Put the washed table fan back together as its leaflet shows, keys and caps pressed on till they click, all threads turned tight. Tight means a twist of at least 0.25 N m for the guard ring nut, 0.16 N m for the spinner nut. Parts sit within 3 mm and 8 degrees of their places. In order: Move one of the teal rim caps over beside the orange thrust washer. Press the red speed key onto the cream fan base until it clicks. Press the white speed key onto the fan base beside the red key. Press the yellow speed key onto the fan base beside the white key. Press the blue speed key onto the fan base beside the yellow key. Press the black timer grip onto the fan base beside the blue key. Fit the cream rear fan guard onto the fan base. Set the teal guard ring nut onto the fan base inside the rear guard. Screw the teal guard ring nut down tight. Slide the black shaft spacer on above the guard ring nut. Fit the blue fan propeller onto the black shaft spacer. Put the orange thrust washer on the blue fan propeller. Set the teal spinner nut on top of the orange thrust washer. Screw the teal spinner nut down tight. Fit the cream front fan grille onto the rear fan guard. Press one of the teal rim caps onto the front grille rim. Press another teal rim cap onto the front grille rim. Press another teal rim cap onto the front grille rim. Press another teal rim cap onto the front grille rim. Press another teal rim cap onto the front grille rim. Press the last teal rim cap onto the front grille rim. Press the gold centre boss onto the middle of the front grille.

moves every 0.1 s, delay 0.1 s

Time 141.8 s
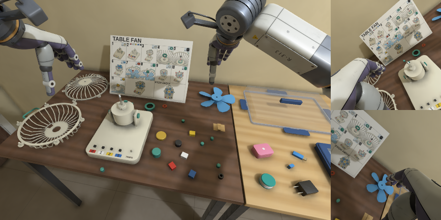C544 R541571366500600500518500598096t515488623i521606624m504606625r487607622l472604602e601551296 L440558338500600500482500402096t515512623i521394624m504394625r487393622l472396602e372554283 E510544

hold
Lm500502500
Li498500500m500519499r500511501l500502501
Li496500500m500544485r500542494l502524507
Li495500500m501555462r502563467l506554496
Lm502541456r503551448l507561468
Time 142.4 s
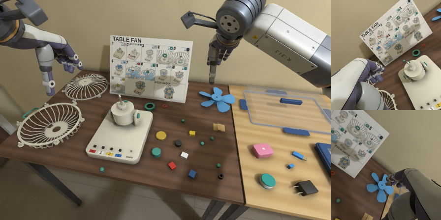C544 R541571366500600500518500598096t515488623i521606624m504606625r487607622l472604602e601551296 L440558338500600500482500402086t515512623i518395624m504428617r487423620l473411608e372554283 E510544

Li498500500m502518469l505539455
Lm501504487l501511465
Lm500501494l500499484
Lt500499500i500501500m500500496r500499495l500499494
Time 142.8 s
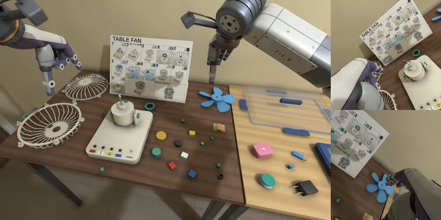C544 R541571366500600500518500598096t515488623i521606624m504606625r487607622l472604602e601551296 L440558338500600500482500402072t515512623i515395624m506456578r490461571l478461563e372554283 E510544

R507499492 L502506508500501500500t500488501i500511501m500500497
R518497479 L506516520500502500500t500486501i500512501
R529495465 L510527533500503500500t500487499i500515495
R536494457 L513533541500504500500t500489493i500514488
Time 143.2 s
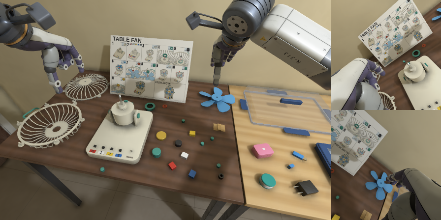C544 R545570362500600500518500598096t515488623i521606624m504606625r487607622l472604602e604551295 L441562343500600500480500402054t515500624i516406625m506456575r490460566l478461560e373555284 E510544

R538493454 L514536544500504500500t500487485i500513483
R538492453 L514537546500505500500t501489485i501510488
R538493453 L514538547501505500500t501489489i501510494
R538493453 L514538547501504500500t501490495i501510499
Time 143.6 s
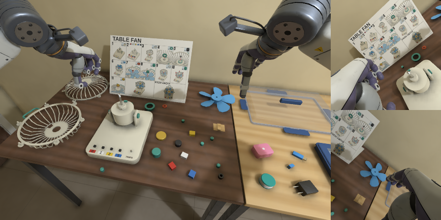C544 R560567342500600501518499598096t515488623i521606624m504606625r487607622l472604602e622552279 L447577362500600499474499404028t516484608i516425608m506456575r490460566l478461560e379562293 E510544

R539493453 L514538546501504500500i501505500
R539492452 L514537547501504500500t500497499i500504500e520513522
R539493453 L514537546501505500500
R538493453 L513537546501505500500
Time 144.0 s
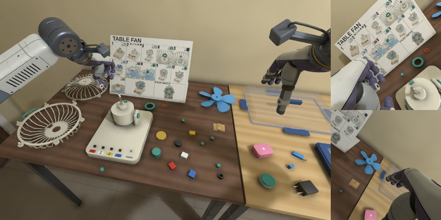C544 R573564327500600501518499598096t515488623i521606624m504606625r487607622l472604602e632552266 L451589377500600499469499405018t517477606i517432608m506456575r490460566l478461560e385566299 E510544

R539492453 L514538546501505500500t501497500
R539492453 L513540545501505500500t500499500i500502499m500500499l500500499
R539493453 L513542543501505500500t500496499i501506498m500500497r500500497l501500498
R538493453 L512545540501505500500t500499500i500502500m500500499r500500499l500500499
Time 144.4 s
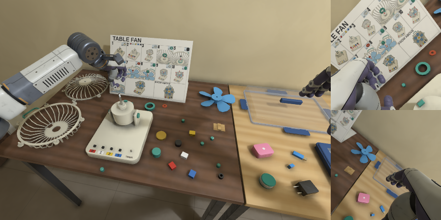C544 R589561307500600500518500598096t515488623i521606624m504606625r487607622l472604602e642552237 L457606395500600499462499408014t517475606i518434607m506457573r490460566l479461559e398573310 E510544

R538493453 L510549533501504500500i500498501m500500501
R538492453 L507552524501504500500r500500501l500500501
R538492453 L503551514501504500500r500500501
R538492453 L501545507501503500500
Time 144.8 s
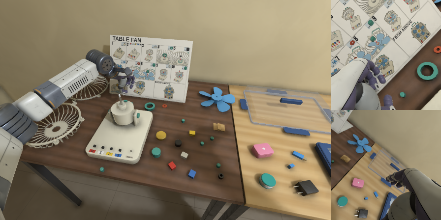C544 R603559289500600500518500598096t515488623i521606624m504606625r487607622l472604602e642552208 L460624405500600499457499410014t517474606i518433608m506457574r490460566l479461559e407581314 E510544

R538492453 L500532502501502500500
R539493453 L500516500
R537494455e475508445
R534494459e477510456 L500500500
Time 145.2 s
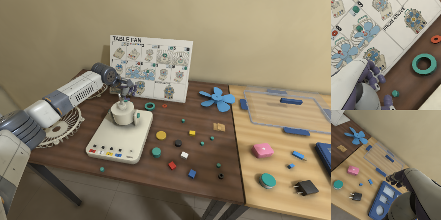C544 R617556271500600500518500598096t515488623i521606624m504606625r487607622l472604602e633554182 L460633406500600500455500411014t517474606i518433608m506457574r490460566l479461560e408584313 E510544

R524496471e484509473
R512498485
hold
hold
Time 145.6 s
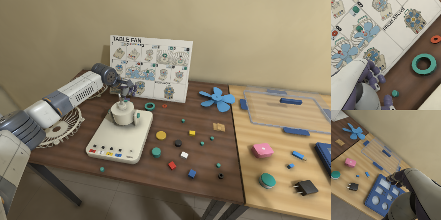C544 R623555264500600500518500598096t515488623i521606624m504606625r487607622l472604602e629556175 L460633406500600500455500411014t517474606i518433608m506457574r490460566l479461560e408584313 E510544

R500500501
hold
hold
L500507500
L500518500e501503499
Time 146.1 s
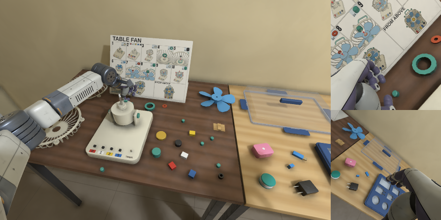C544 R623555264500600500518500598096t515488623i521606624m504606625r487607622l472604602e629556175 L460633406500600500455500411014t517474606i518433608m506457574r490460566l479461560e408584313 E510544

L500526499
L500525500
L500518500
L500510500
